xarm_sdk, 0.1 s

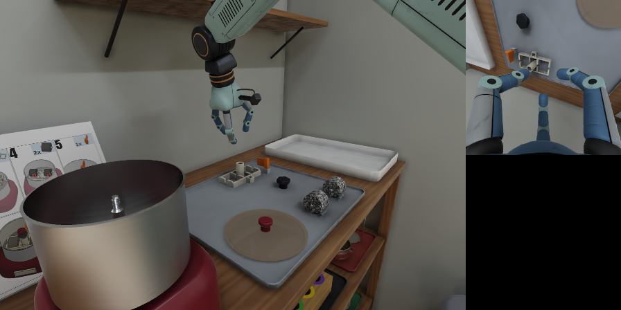R 549 -333 210, 4 -37 -93, 57 77 -28, 51, tips 0 -34 147, 29 17 147, -29 17 146. Base. Camera 166 258 385, 52 -79 -33, -84 -54 -2
arm.set_servo_cartesian([549.0, -332.9, 210.0, -163.2, 13.7, 147.6])
arm.set_gripper_position(308)
arm.move_thumb(0.0, -33.8, 146.6)
arm.move_index(29.3, 16.6, 146.7)
arm.move_middle(-29.1, 16.8, 146.2)
base.move(0.0, 0.0, 0.0)

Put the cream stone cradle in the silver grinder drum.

arm.set_servo_cartesian([564.1, -368.6, 192.2, -159.5, 12.0, 156.9])
arm.set_gripper_position(307)
arm.move_thumb(0.0, -33.8, 146.1)
arm.move_index(29.1, 17.0, 146.0)
arm.move_middle(-29.4, 17.0, 146.3)
base.move(0.1, -0.1, 0.0)
